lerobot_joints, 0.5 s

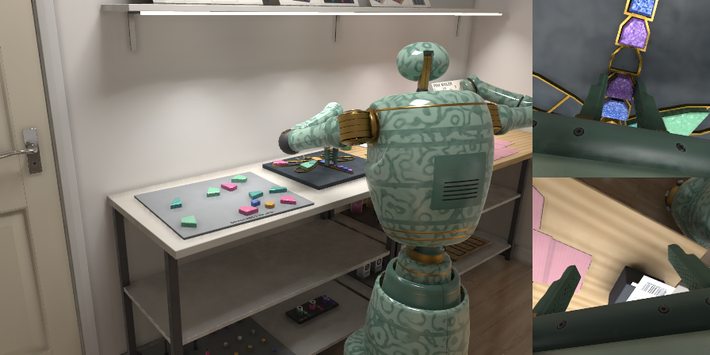R joints 73 84 -43 123 -133 133 109, 399 -401 152, 0 0 -100, -87 49 0, 110. L joints 80 28 -64 97 119 -133 -47, 533 134 41, 0 0 -100, -39 92 0, 33. Torso joints 213. Base. Camera -1272 909 638, 91 -25 -32, -26 -97 0
{"right_j1.pos": 73.1, "right_j2.pos": 84.1, "right_j3.pos": -43.1, "right_j4.pos": 122.7, "right_j5.pos": -132.6, "right_j6.pos": 132.7, "right_j7.pos": 108.8, "right_grip.pos": 100, "left_j1.pos": 79.8, "left_j2.pos": 28.4, "left_j3.pos": -64.5, "left_j4.pos": 96.9, "left_j5.pos": 119.0, "left_j6.pos": -132.7, "left_j7.pos": -47.2, "left_grip.pos": 30, "t1.pos": 213.3, "forward.pos": 0.0, "left.pos": 0.0, "turn_left.pos": 0.0}

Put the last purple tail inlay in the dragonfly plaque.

{"right_j1.pos": 73.1, "right_j2.pos": 84.0, "right_j3.pos": -43.1, "right_j4.pos": 122.7, "right_j5.pos": -132.6, "right_j6.pos": 132.8, "right_j7.pos": 108.8, "right_grip.pos": 100, "left_j1.pos": 79.7, "left_j2.pos": 28.5, "left_j3.pos": -64.4, "left_j4.pos": 97.0, "left_j5.pos": 118.9, "left_j6.pos": -132.7, "left_j7.pos": -47.2, "left_grip.pos": 48, "t1.pos": 213.3, "forward.pos": 0.0, "left.pos": 0.1, "turn_left.pos": 0.0}
